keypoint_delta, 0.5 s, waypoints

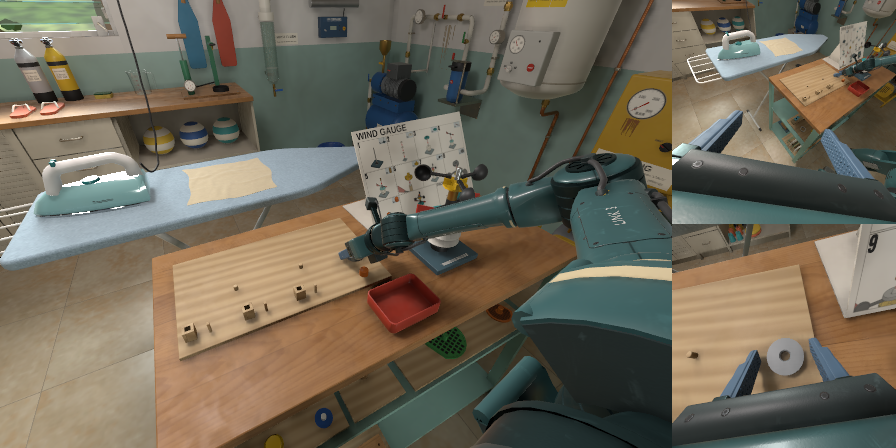R 51 505 586, -34 74 59, 86 -1 51, 68. L -514 142 -31, 18 53 83, 96 9 -27, 110. Base. Head -35 36. Camera 533, 0 58 81, 100 0 0

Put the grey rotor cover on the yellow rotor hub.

R500501499533499521467499482 B500500500
